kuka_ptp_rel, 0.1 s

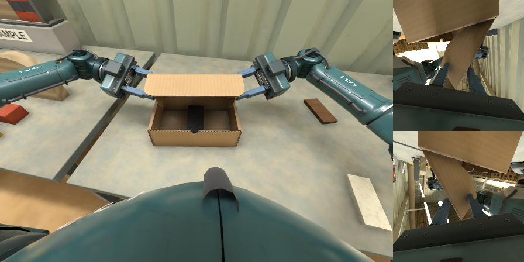R joints 66 36 -64 75 -31 82 -107, 466 -60 1005, -41 90 -15, -81 -43 -40, 43. L joints 77 61 -85 90 -13 70 -119, 445 158 1004, -18 -97 -15, 88 -23 42, 43. Torso joints 335. Base. Head 6 51. Camera 104 8 1257, 63 7 -78, 11 -99 0

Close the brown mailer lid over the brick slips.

R: PTP_REL {A1 -0.77, A2 0.59, A3 0.15, A4 1.33, A5 -1.62, A6 -0.30, A7 -2.99}
R: GRIP(42.2)
L: PTP_REL {A1 -0.68, A2 0.50, A3 0.13, A4 1.02, A5 -1.69, A6 -0.60, A7 -2.83}
L: GRIP(42.0)
